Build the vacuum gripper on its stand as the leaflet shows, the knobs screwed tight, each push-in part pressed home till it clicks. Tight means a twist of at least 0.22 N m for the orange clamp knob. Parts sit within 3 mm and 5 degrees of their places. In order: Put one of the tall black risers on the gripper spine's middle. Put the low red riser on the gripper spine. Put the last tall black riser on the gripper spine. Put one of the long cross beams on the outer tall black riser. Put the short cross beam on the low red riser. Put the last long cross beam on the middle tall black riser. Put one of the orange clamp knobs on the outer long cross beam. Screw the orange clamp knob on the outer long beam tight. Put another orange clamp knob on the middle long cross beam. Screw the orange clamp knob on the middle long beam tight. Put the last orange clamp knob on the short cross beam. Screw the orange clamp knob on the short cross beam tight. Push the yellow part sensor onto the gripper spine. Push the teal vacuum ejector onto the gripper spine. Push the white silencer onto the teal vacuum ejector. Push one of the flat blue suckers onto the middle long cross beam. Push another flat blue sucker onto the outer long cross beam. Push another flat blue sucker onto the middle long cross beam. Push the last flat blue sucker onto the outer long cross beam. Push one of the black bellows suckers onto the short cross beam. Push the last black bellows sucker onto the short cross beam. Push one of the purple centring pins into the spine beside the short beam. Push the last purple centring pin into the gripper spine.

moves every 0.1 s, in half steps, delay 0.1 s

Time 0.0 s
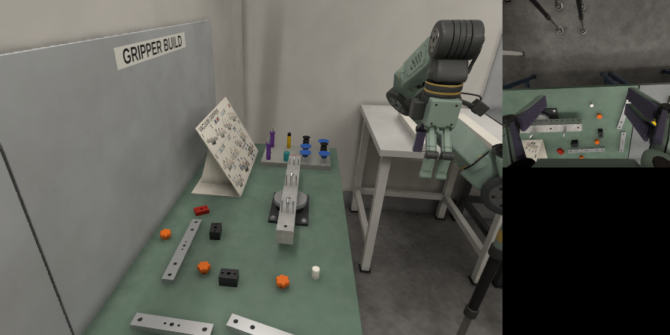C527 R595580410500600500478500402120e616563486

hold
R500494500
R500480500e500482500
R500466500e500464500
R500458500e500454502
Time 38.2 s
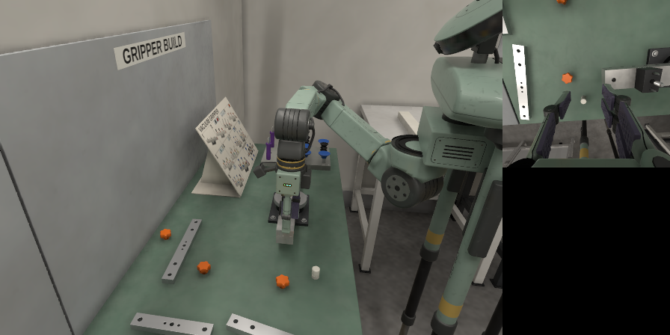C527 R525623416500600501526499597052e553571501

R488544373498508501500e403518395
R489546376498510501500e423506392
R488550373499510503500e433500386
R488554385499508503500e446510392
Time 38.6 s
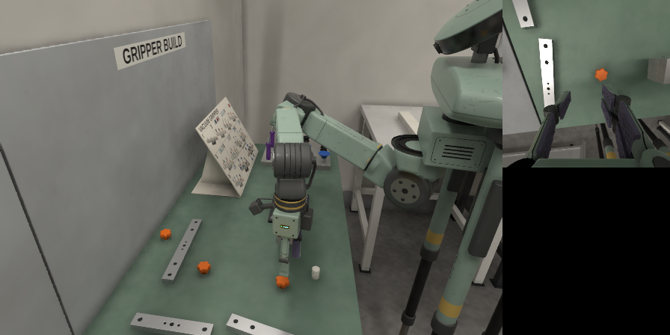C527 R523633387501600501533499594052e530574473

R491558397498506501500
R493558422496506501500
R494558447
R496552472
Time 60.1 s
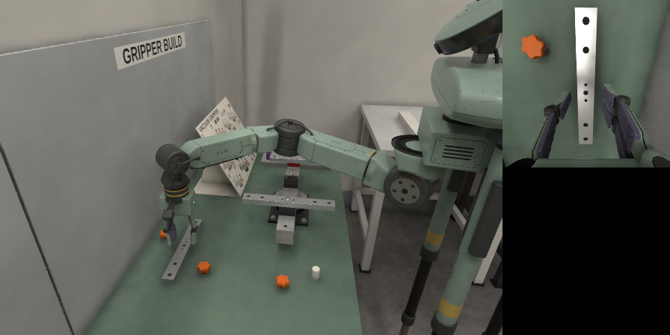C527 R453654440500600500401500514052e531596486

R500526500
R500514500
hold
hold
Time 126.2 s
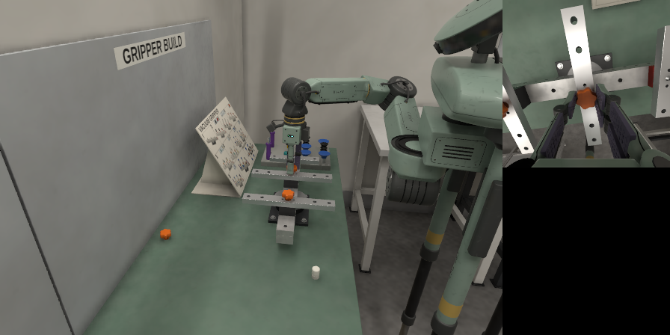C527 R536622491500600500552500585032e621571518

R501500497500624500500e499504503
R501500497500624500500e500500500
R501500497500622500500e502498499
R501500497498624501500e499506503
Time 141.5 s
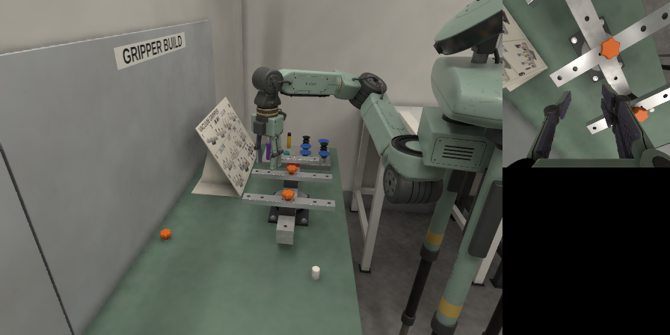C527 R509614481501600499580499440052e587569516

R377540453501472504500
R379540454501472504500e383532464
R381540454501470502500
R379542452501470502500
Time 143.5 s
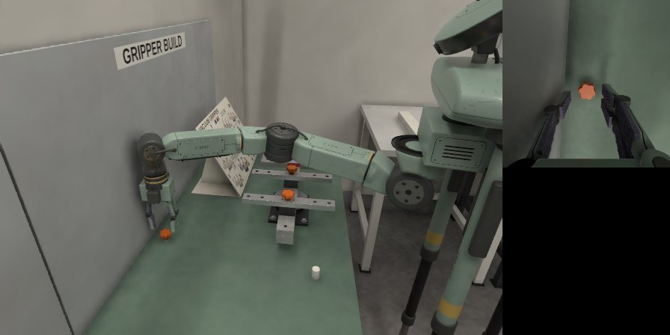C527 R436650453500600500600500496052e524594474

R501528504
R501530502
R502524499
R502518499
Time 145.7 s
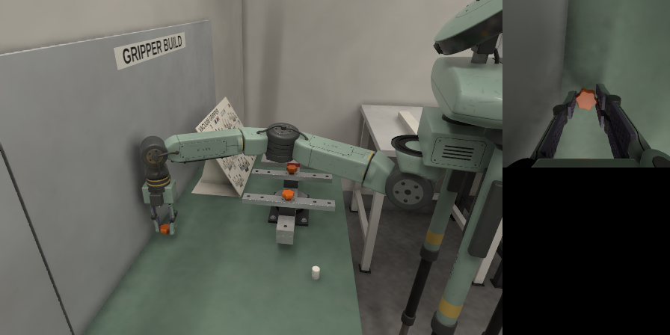C527 R438651454500600500600500502032e526594477

R579424559499412498500
R587440564499402498500
R590450567499396498500
R590460565501396497500
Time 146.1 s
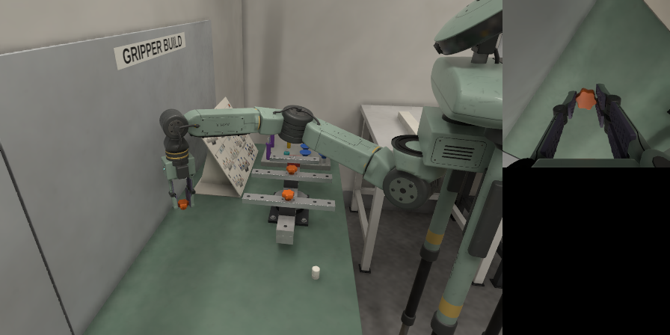C527 R455634467499600500578501562032e543584497

R592464567501396497500e578498570
R591468565499398498500
R590472566499398496500
R590472566501396496500e585488548
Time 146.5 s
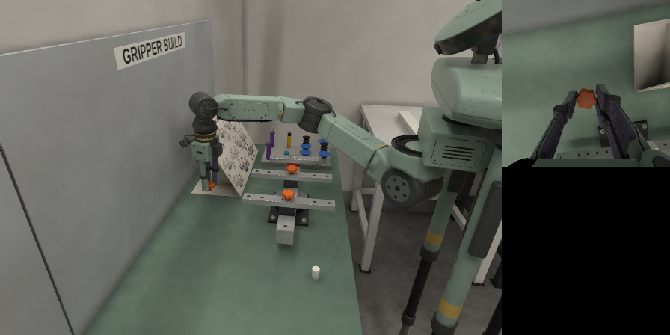C527 R473627480499600500517500599032e560584511

R593472569501394497500e592480543
R590470567499398498500e596482537
R590472567499396498500e596480529
R590472566499396498500e590490525
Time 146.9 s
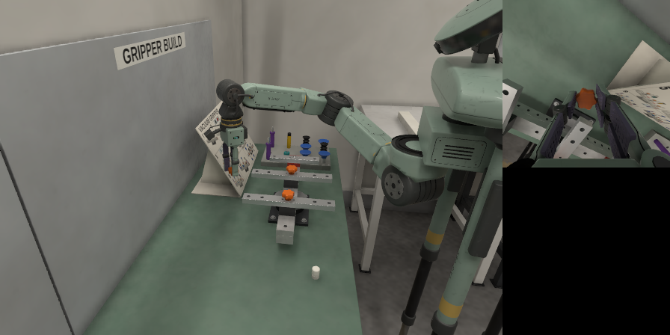C527 R492621494499600500446499584032e580580518

R590472565499396498500e596484519
R590472566499398498500e592490514
R591472569499396498500e596482506
R592474567499396498500e591496505
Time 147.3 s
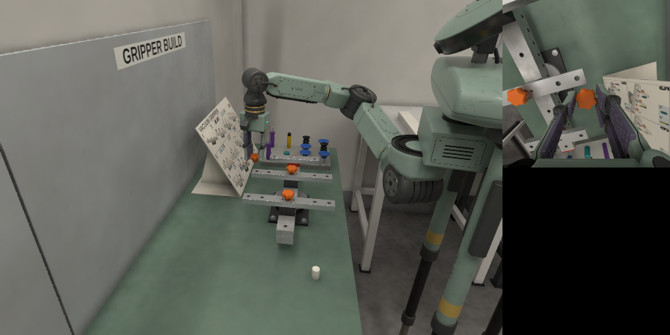C527 R508616505499600500407499536032e594578521

R590476566499398498500e589490498
R590484567500396500500e592486490
R590490566502398499500e588494490
R581506560502406499500e579500489
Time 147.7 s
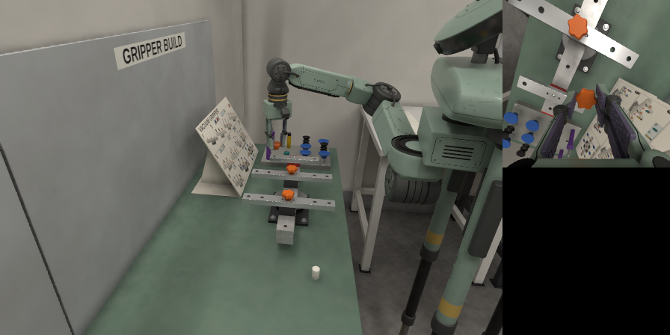C527 R529611520499600500410499456032e618576520

R572520553501416497500e567510491
R550538537499442498500e547520496
R526546520500468500500e529530502
R511542507500486500500e510524505
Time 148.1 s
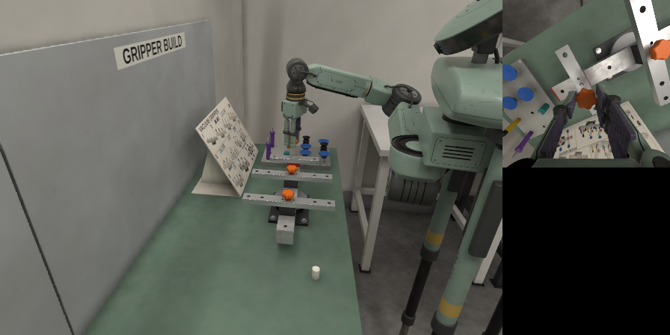C527 R542615529500600500441500419032e628579519

R503528503e506518504
R500512500
R500504500
hold
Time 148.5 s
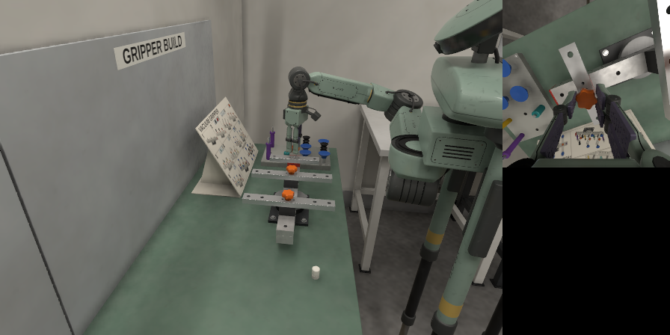C527 R543621530500600500446500416032e630583520

R500500500
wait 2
R500506500
R500514500
R500518500
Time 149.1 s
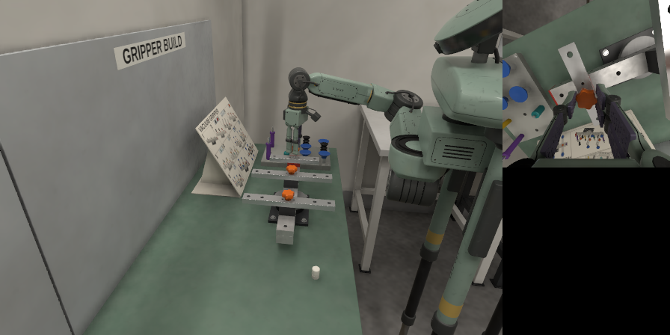C527 R543622530500600500446500416032e630583520

R500518500500508500500
R500512500500546500500
R499504498500590500500
R499502498499616498500
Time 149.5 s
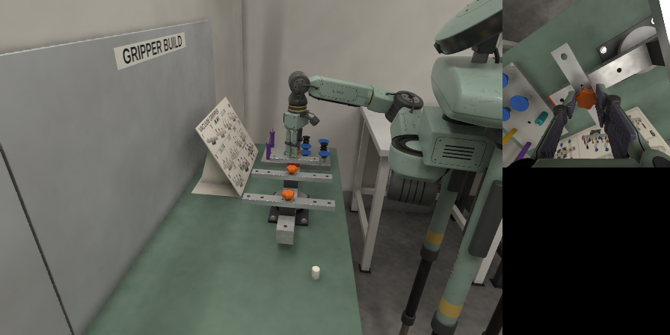C527 R543625530500600500430500428032e631584520

R500502500499624498500
R500502500500624500500e502456482
R500502500500620500500
R500502500500622500500e500484494
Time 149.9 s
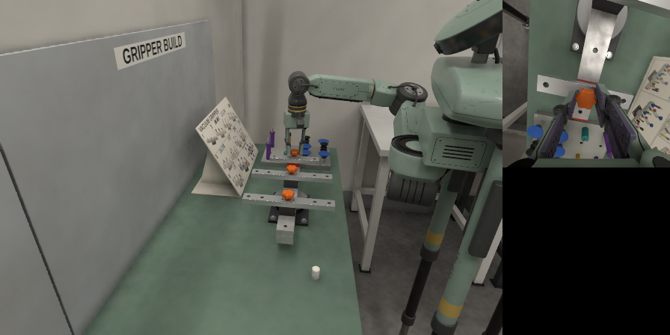C527 R542625530500600500401500517032e631574516

R500502500500620500500
R500502500500620500500e497504503
R500502500500622500500
R500502500500622500500e499504503
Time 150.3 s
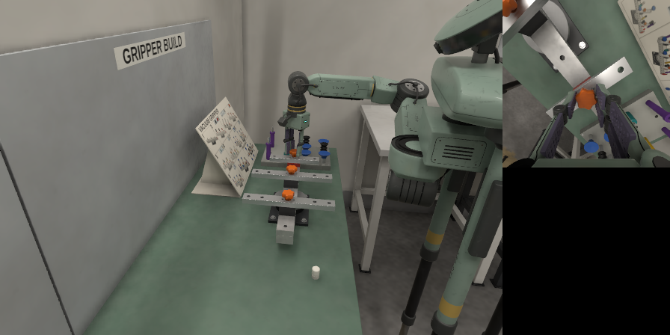C527 R542625530500600500450500586032e631573516

R502502499500620500500e500500500
R502502499500620500500e499508503
R502502499500620500500e499498498
R502502499500620500500e499506503
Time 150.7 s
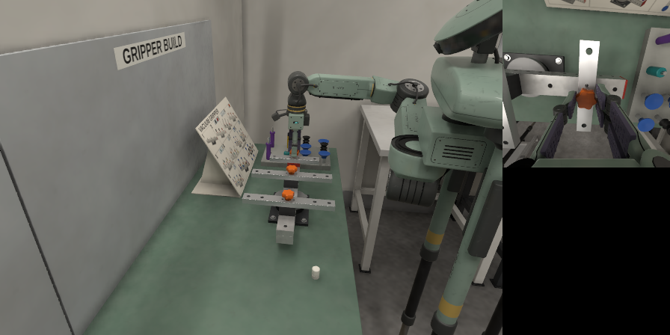C527 R542625531500600500521500598032e631573516

R502502499500622500500e500500500
R502502499500622500500e501506502
R502502499500622500500e502498499
R502502499500620500500e502498499
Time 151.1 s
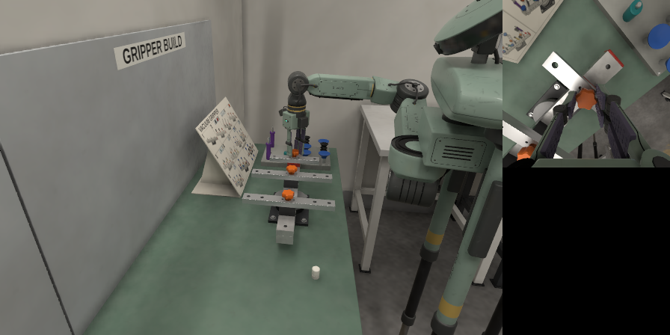C527 R542625531500600500593500537032e631573516

R501502497500620500500e502498499
R501502497500620500500e502502499
R501502497500622500500e502502499
R501502497500620500500e503504501
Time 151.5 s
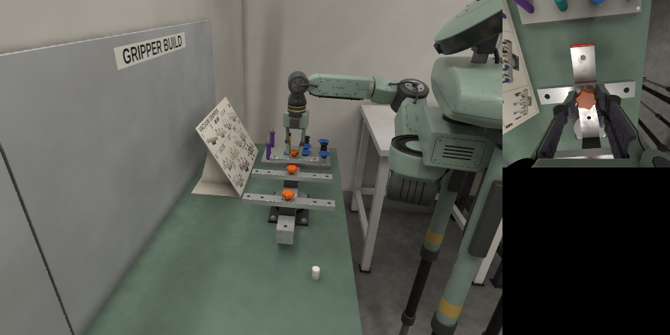C527 R543625531500600500593500464032e631573516

R501500497500614500500e503506503
R501500497500572500500
R499500498500530500500
hold
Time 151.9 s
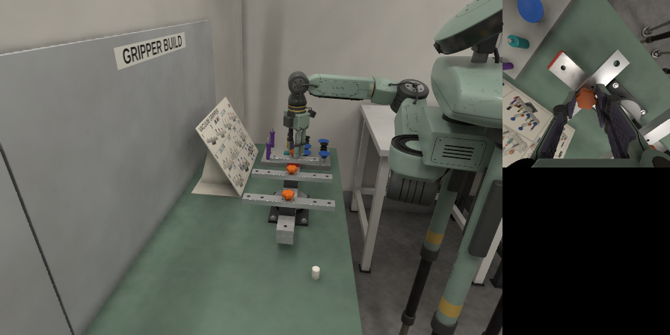C527 R543625531500600500552500415032e631573516

hold
R499500498500488500510
R499500498500470500508
R499500498500434500500
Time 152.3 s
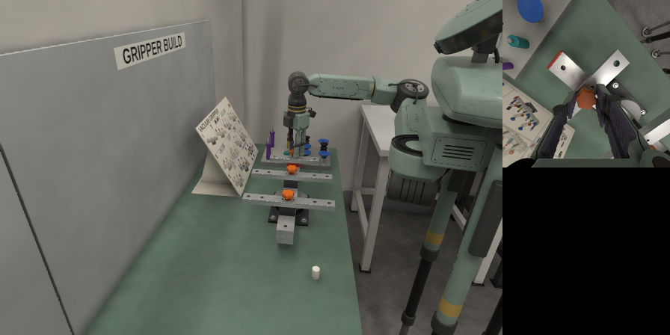C527 R543625531501600500557500418035e631573516

R501500502500402500500
R501502502500386500500
R498500501500382500500e493542515
R498500501500380500500e496522508
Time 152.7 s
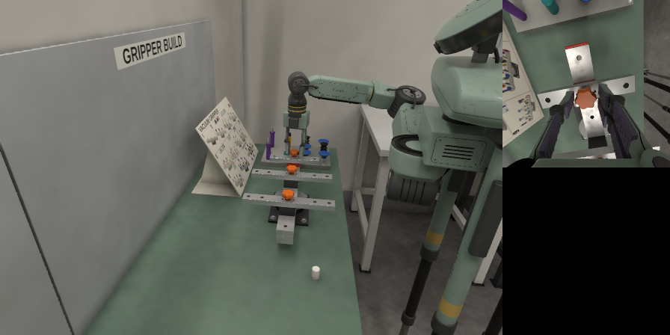C527 R543625531500600500599500483040e631581519

R498500501500380500500e499506503
R500500500500380500500e497494499
R499500498500382500500e499496498
R500502500500380500500
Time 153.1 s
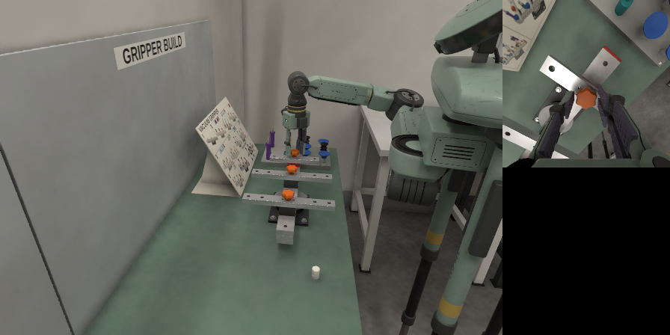C527 R543625531500600500584500554040e630582519

R499500498500378500500e500498500
R499500498500380500500e498498501
R500500500500382500500e498502501
R500500500500380500500e500502500
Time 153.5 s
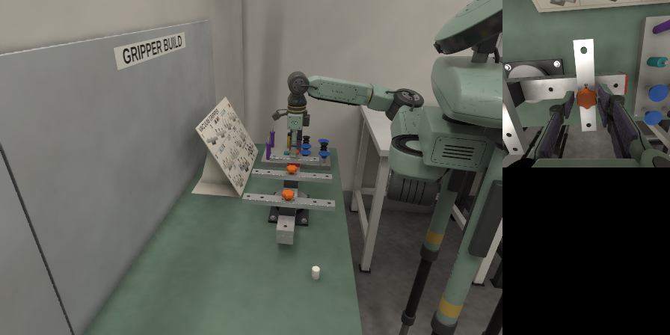C527 R542625530500600500514500599040e630582519

R500500500499380498500e498502501
R501500497500380500500e501490497
R499502498500380500500
R502500499500380500500e500500500
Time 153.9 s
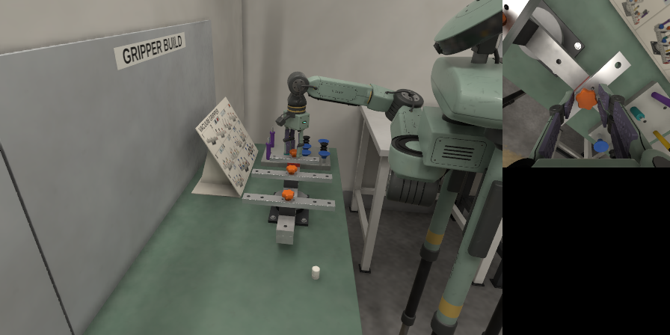C527 R543625530500600500427500569040e630582520

R500500500500378500500e499496498
R503498501500380500500
R502500499500380500500e499494498
R500502500499378498500
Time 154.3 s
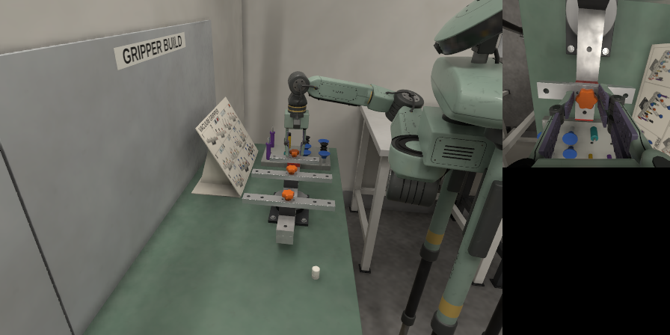C527 R543625530500600500401500489040e631582520

R501500502500380500500e499494498
R501500502500380500500e502498499
R503500501500388500485
R500500500500426500500
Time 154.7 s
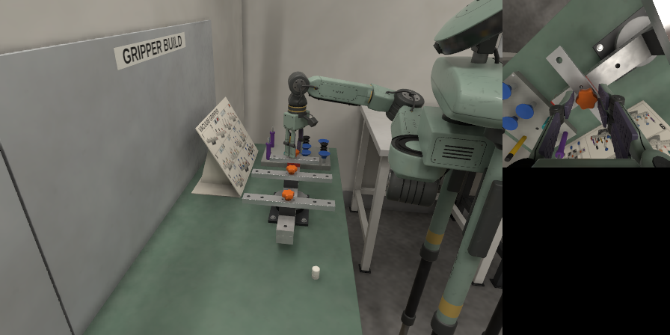C527 R543625530500600500435500424040e631582519

R500502500
hold
R500500500500500500500
hold
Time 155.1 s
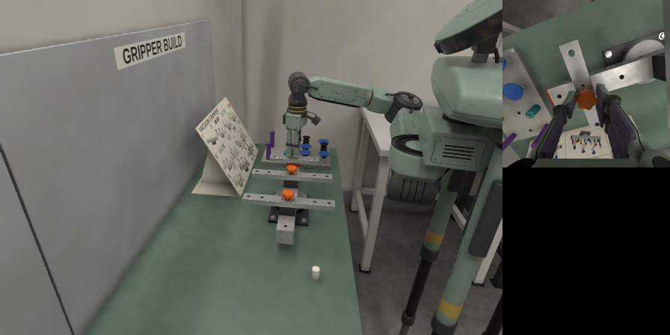C527 R543625530500600500453500412033e630584520

R500500500500500500490
hold
hold
hold
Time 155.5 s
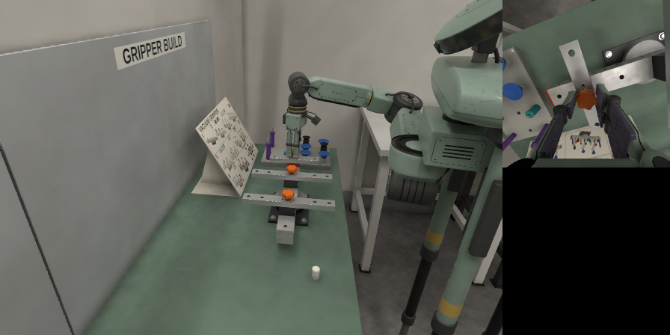C527 R543625530500600500453500412032e630584520

hold
R500500500500548500500
R499500498500598500500
R499500498500622500500e505456483
R500500500500620500500
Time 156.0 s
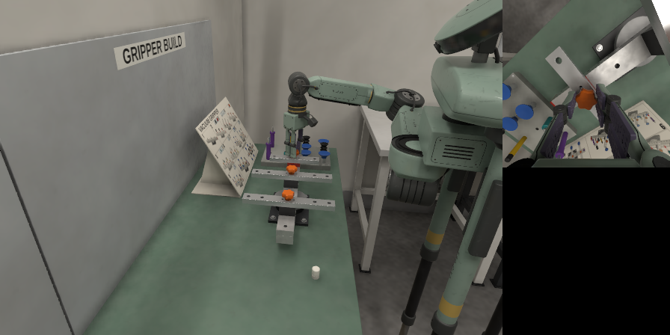C527 R543625530500600500414500449032e631579518

R500500500500624500500
R500500500500626500500e501476491
R500500500500624500500e499488496
R500500500500620500500e499490496
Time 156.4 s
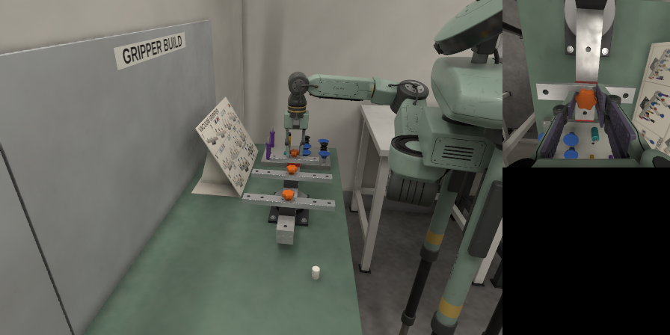C527 R542625530500600500405500533032e631574516

R500500500500624500500e497498499
R501500502500624500500e500500500
R503500501500624500500e499504503
R503500501500622500500e500498500
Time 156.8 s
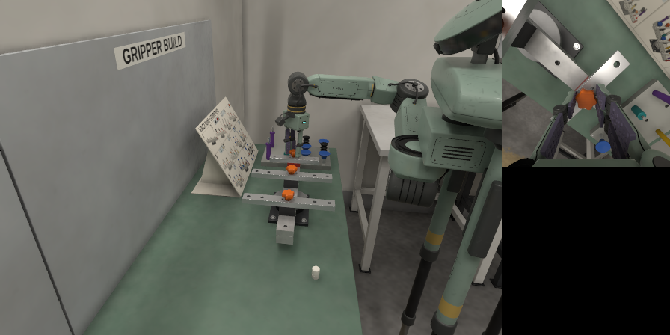C527 R542625530500600500464500593032e631573516

R503500501500624500500e499506503
R502500499500622500500e500500500
R502500499499624498500e498502501
R502500499499624498500e500500500
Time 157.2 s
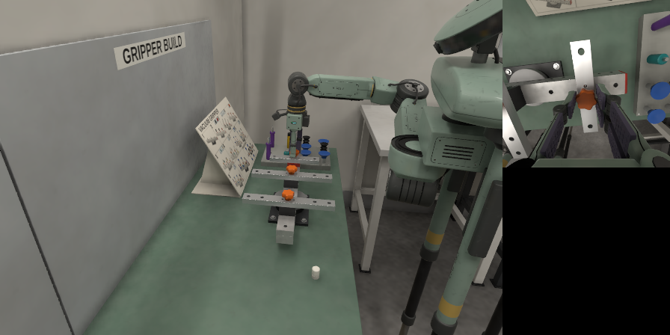C527 R542625531500600500540500592032e631573516

R504500499500620500500e501506502
R504500499500620500500e502498499
R504498499499622498500e500500500
R503498497499624498500e500500500
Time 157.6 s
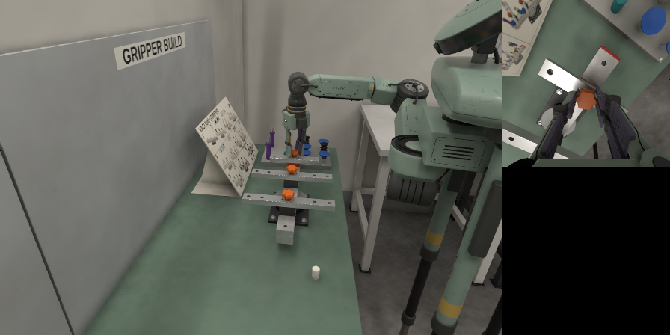C527 R542625531500600500598500518032e631573516

R501498497500622500500e501506502
R501498497500624500500
R501498497500622500500e500500500
R501498497500614500500
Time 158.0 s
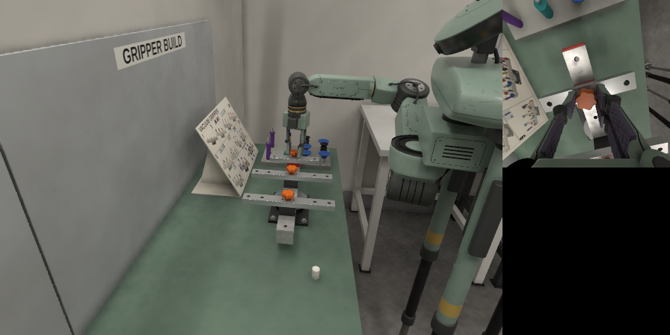C527 R543625531500600500584500445032e632573516

R501498497498574501500
R499498498500530500500
R499498498e499506503
Re499508504
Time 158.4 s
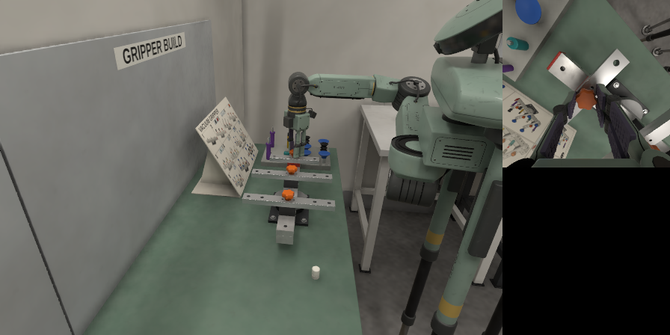C527 R543625531500600500552500415032e632572515

hold
R499498498500498500510
R499498498498488501508
R499498498498470501500
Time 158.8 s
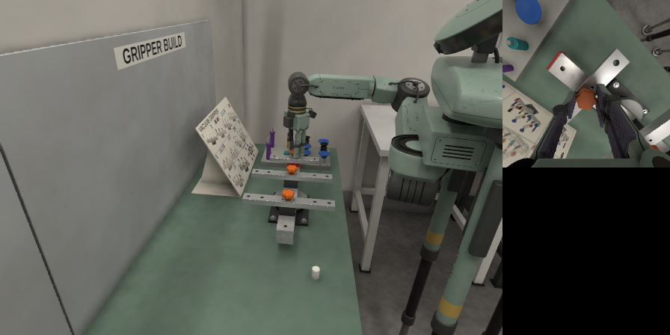C527 R543625531500600500553500415035e632572516

R500500500500436500500
R500500500500402500500
R498500501500382500500
R499502503500378500500
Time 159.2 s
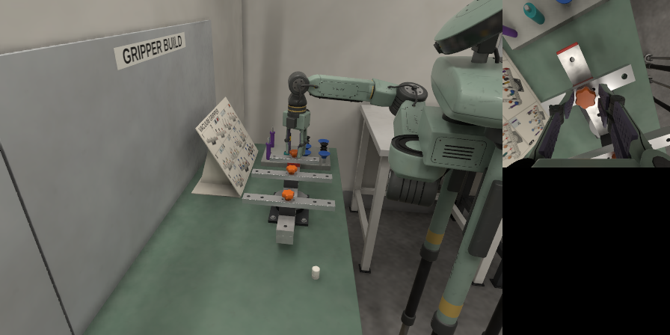C527 R543625530500600500588500452041e631576517

R499502503500378500500
R500500500500380500500e497510503
R499500498500380500500
R499500498500380500500e500500500
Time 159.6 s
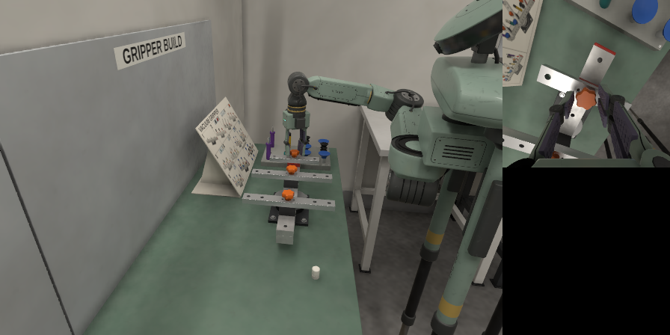C527 R543625531500600500590500544041e630582519

R497500499500378500500e500498500
R500500500500382500500
R500500500500380500500e504498499
R500500500500378500500
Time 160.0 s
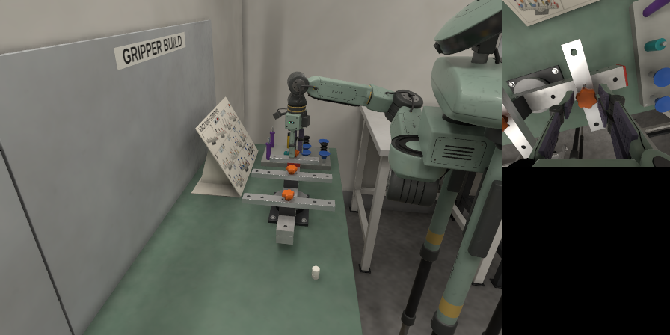C527 R542625531500600500524500597041e630583520

R501498497500380500500e501488496
R499500498500380500500e501494497
R502500499500380500500
R500500500500380500500e500500500
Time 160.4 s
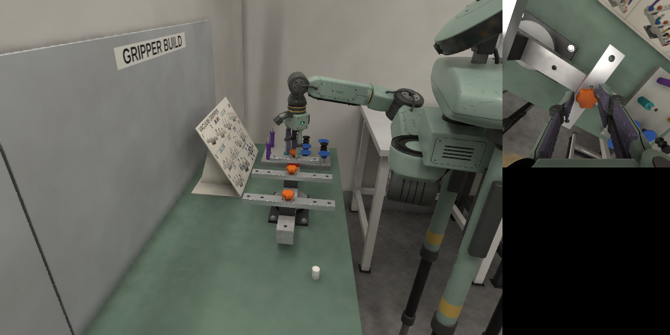C527 R542625530500600500452500588041e630581519

R500502500500380500500
R502500499500382500500e501486496
R502500499500378500500
R503498501500378500500e500500500
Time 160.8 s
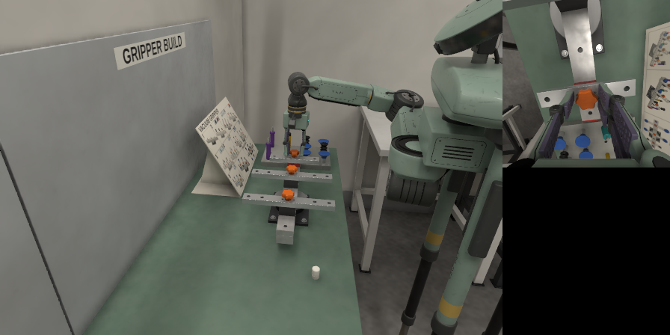C527 R543625530500600500401500510041e631582519

R500500500500380500500e500500500
R500500500499380498500
R500500500500380500500e499494498
R501502502500386500484e501494497
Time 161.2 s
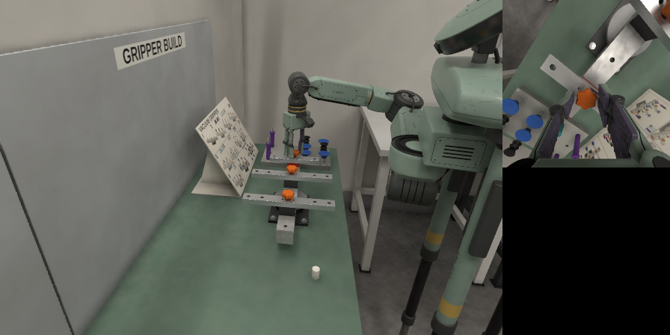C527 R543625530500600500420500441041e630583520

R503500501500426500500
R500502500500470500500
hold
hold
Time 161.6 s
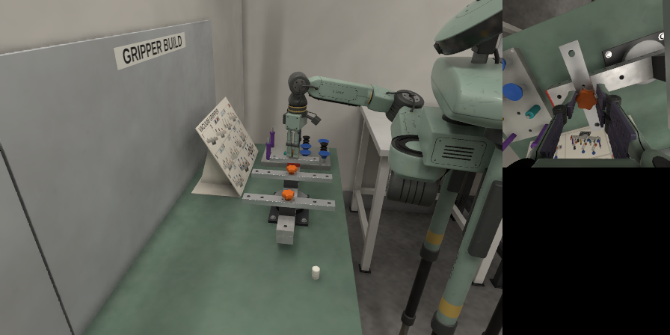C527 R543625530500600500453500412033e631583520

hold
hold
hold
R498502501500548500500
R497502499500598500500
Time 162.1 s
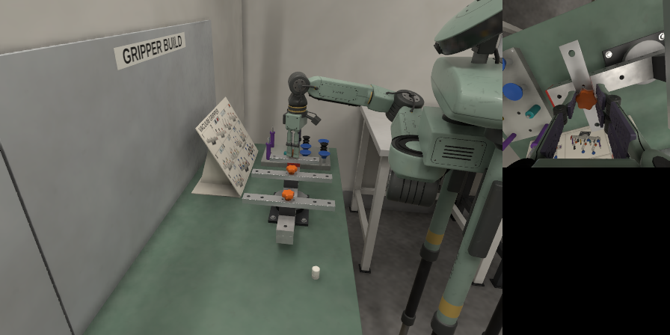C527 R543625530500600500451500413032e631582519

R497502499500624500500e505460485
R498502501500624500500
R498502501502624499500
R498502501502624499500e500484494
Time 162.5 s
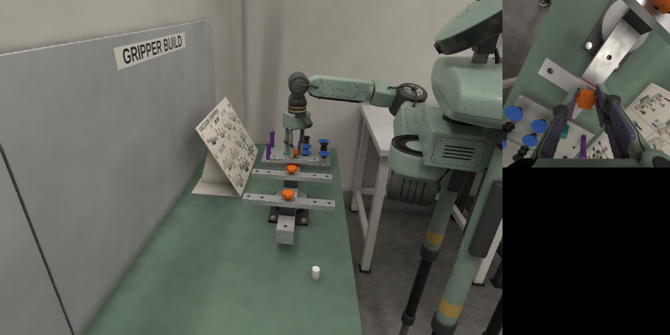C527 R543625530500600500402500480033e631574516

R501502502500620500500e501494497
R501502502500624500500e499506503
R501502502500624500500e500500500
R501502502500624500500e499506503
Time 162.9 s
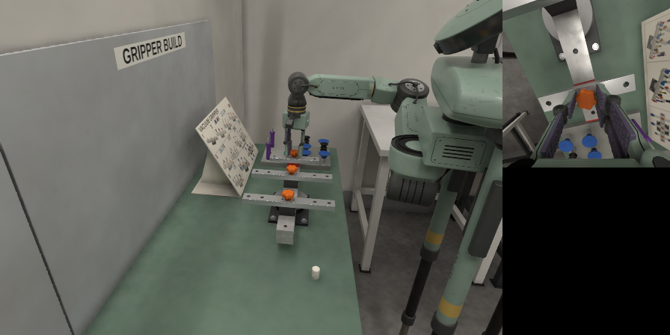C527 R542625530500600500421500561033e631573516

R503502501500624500500e499496498
R503502501500624500500e501506502
R503502501499624498500e500498500
R504502501499622498500e499506503
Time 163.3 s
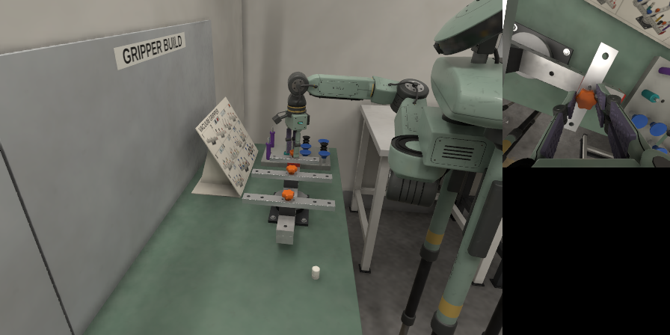C527 R542625531499600500496500600033e631573516

R504502499499624498500
R504502499499624498500e500502500
R504500499499622498500e502498499
R504500499499622498500e499508504
